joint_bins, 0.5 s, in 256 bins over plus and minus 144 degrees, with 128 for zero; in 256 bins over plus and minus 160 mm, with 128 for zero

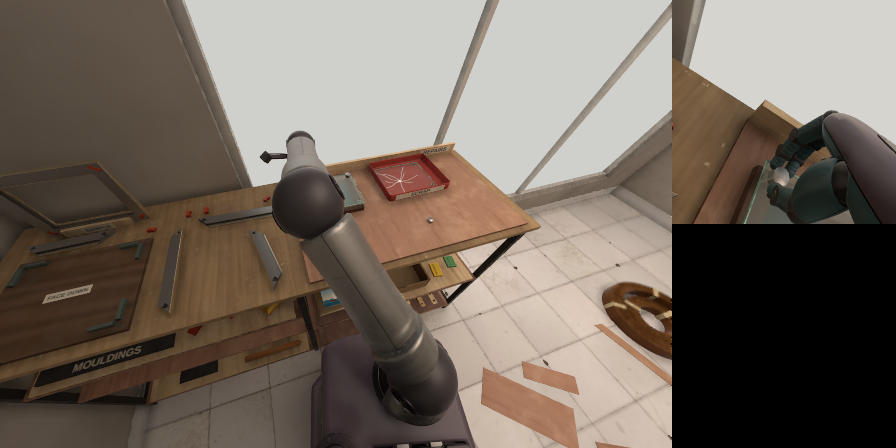R joints -44 46 -38 71 31 37 -5, 676 253 68, -3 0 -100, 98 18 -3, 11, tips 15 34 123, 23 59 125, 5 60 124, -10 42 56, -22 42 51. Torso joints 588. Base. Camera 18 151 609, 64 -3 -77, -5 -100 0

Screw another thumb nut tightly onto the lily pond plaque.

128 145 111 104 125 163 180 0 128 131 127 128 126 127 128 127 127 128 128 128 128 128 128 129 128 128 128
